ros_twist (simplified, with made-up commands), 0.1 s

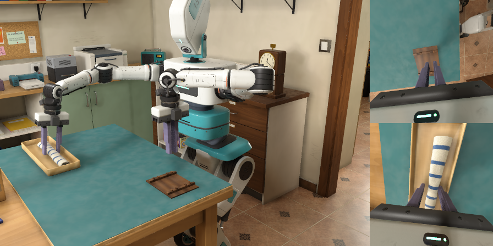R 663 -259 823, 16 -1 -99, -99 4 -16, 46. L 410 251 916, 0 0 -100, -100 5 0, 14. Base. Camera 1140 1180 1414, -62 -72 -32, -76 65 -1

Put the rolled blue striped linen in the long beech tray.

right_twist: {linear: {x: -0.009, y: 0.000, z: 0.161}, angular: {x: 0.00, y: 0.00, z: 0.00}}
right_gripper: {position: 0.046}
left_twist: {linear: {x: 0.000, y: 0.000, z: 0.000}, angular: {x: 0.00, y: 0.00, z: 0.00}}
left_gripper: {position: 0.014}
cmd_vel: {linear: {x: 0.000, y: 0.000}, angular: {z: 0.00}}
